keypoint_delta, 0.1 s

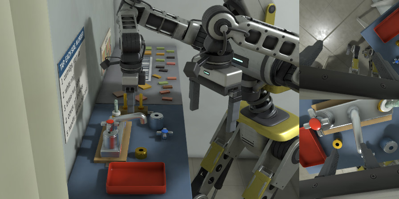R -58 568 1138, -1 100 0, 2 0 100, 48. L 139 411 773, 0 100 0, -56 0 83, 110. Base. Camera 728, 0 43 90, 100 0 0

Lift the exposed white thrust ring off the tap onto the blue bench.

R477488542501500501501500501 L500500500 B500500500
